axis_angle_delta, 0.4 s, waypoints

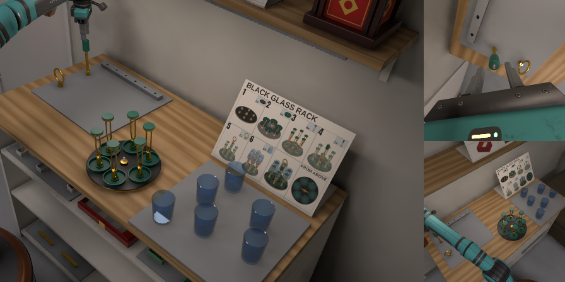R 882 15 201, 0 0 -100, -90 -44 0, 46. Base. Camera -449 -1083 1064, 73 27 -63, 43 -90 11

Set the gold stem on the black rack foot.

position: 0.0 0.0 -4.3; rotation: -0.54 0.84 -0.02 0.1
base: 0.0 0.0 0.0
